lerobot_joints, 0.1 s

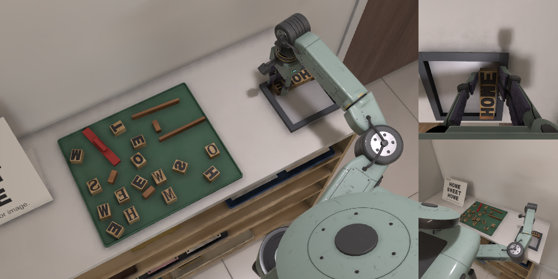R joints 84 102 -82 83 -79 100 -81, 650 -377 37, 0 0 -100, 99 -15 0, 42. Torso joints 568. Base. Camera 147 267 1226, 36 -27 -89, -61 -79 -1
{"j1.pos": 84.3, "j2.pos": 101.9, "j3.pos": -81.6, "j4.pos": 82.9, "j5.pos": -78.8, "j6.pos": 99.5, "j7.pos": -80.7, "grip.pos": 35, "t1.pos": 567.9, "forward.pos": 0.0, "left.pos": 0.0, "turn_left.pos": 0.0}

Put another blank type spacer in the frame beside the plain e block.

{"j1.pos": 84.3, "j2.pos": 102.0, "j3.pos": -81.6, "j4.pos": 82.9, "j5.pos": -78.8, "j6.pos": 99.5, "j7.pos": -80.5, "grip.pos": 38, "t1.pos": 567.9, "forward.pos": -0.2, "left.pos": -0.2, "turn_left.pos": 0.0}
